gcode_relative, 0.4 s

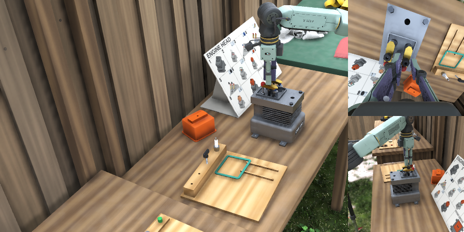R 646 74 240, 0 0 -100, -64 77 0, 20. Base. Camera -441 1065 1088, 73 -39 -56, -53 -84 -11

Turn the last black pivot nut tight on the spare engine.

G91 G1 X-0.7 Y0.0 Z0.2 A-0.1 B0.0 C49.6 S20.1
